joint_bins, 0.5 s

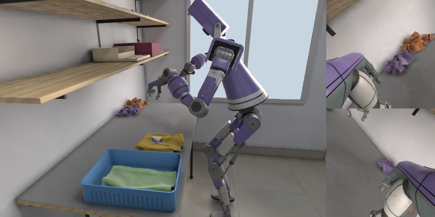R joints 107 86 -111 130 54 -27 24, 402 -238 156, 11 8 -99, 80 58 14, 28, tips 15 17 124, 15 76 125, 6 43 74, -10 40 67. L joints 42 26 -21 127 24 -81 16, 493 105 198, 22 -8 -97, -90 36 -24, 26, tips 15 -19 124, 15 -75 125, 6 -43 75, -10 -40 67. Torso joints 454. Base. Camera 88 1421 569, 24 -92 -32, -97 -24 -3

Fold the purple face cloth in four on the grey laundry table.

128 128 128 128 128 128 128 75 128 128 128 128 128 128 128 128 128 128 128 128 128 128 128 128 128 128 128 68 128 128 128 128 128 128 128 128 128 128 128 128 128 143 103 127
